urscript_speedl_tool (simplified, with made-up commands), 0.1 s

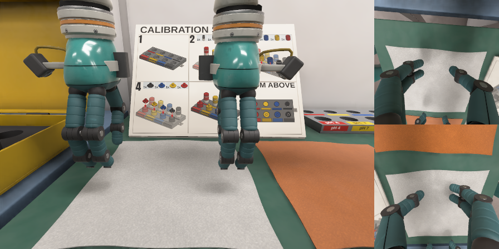R 62 127 246, 1 100 0, -1 0 -100, 50, tips 0 -34 146, 12 33 147, -12 33 147. L -119 124 245, -1 100 0, 1 0 100, 50, tips 0 34 145, 12 -33 147, -12 -33 147. Base. Head 0 20. Camera 998, 0 34 94, 100 0 0

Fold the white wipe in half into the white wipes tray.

right: speedl(in_tool([-0.002, 0.000, 0.078, 0.00, 0.00, 0.00]), a=5)
right: rq_move(154)
right: set_thumb([0.000, 0.000, 0.000])
right: set_index([0.000, 0.000, 0.000])
right: set_middle([0.000, 0.000, 0.000])
left: speedl(in_tool([0.000, 0.000, 0.079, 0.00, 0.00, 0.00]), a=5)
left: rq_move(154)
left: set_thumb([0.000, 0.000, 0.000])
left: set_index([0.000, 0.000, 0.000])
left: set_middle([0.000, 0.000, 0.000])
set_base([0.000, 0.000, 0.00])
set_head([0.00, 0.00])
